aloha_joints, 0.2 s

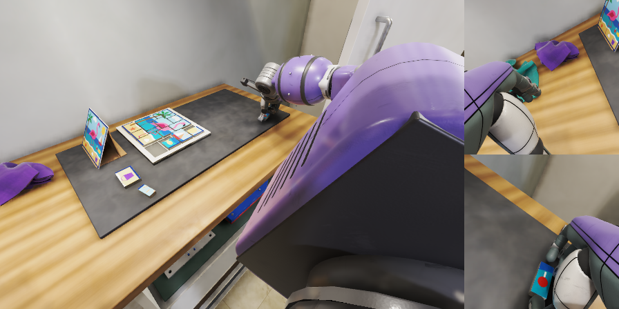R joints -37 86 58 73 54 -61 89, 386 -745 16, 15 -4 -99, -4 -100 3, 31, tips 16 15 107, 16 78 108, 7 43 75, -10 40 66. L joints 121 14 -63 113 57 -116 81, 484 -31 206, 0 0 -100, -100 0 0, 96, tips 15 12 123, 21 -106 124, 4 -106 125, -13 -107 122. Torso joints 313. Base. Head -61 40. Camera 158 -74 404, 38 -67 -64, -87 -49 0
[2.105, 0.247, -1.101, 1.970, 0.987, -2.017, 1.421, 1.00, 0.015, 0.012, 0.123, 0.021, -0.106, 0.124, 0.004, -0.106, 0.125, -0.013, -0.107, 0.122, -0.646, 1.502, 1.011, 1.273, 0.934, -1.073, 1.550, 0.32, 0.016, 0.015, 0.107, 0.016, 0.078, 0.108, 0.007, 0.043, 0.075, -0.010, 0.040, 0.066, 0.313, 0.000, 0.000, 0.000, -1.059, 0.698]

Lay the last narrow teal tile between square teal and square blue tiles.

[2.105, 0.247, -1.101, 1.970, 0.987, -2.017, 1.421, 1.00, 0.015, 0.012, 0.123, 0.021, -0.106, 0.124, 0.004, -0.106, 0.125, -0.013, -0.107, 0.122, -0.649, 1.504, 1.006, 1.271, 0.936, -1.065, 1.555, 0.32, 0.015, 0.016, 0.107, 0.015, 0.079, 0.108, 0.007, 0.043, 0.075, -0.010, 0.040, 0.066, 0.313, 0.000, 0.000, 0.000, -1.058, 0.698]
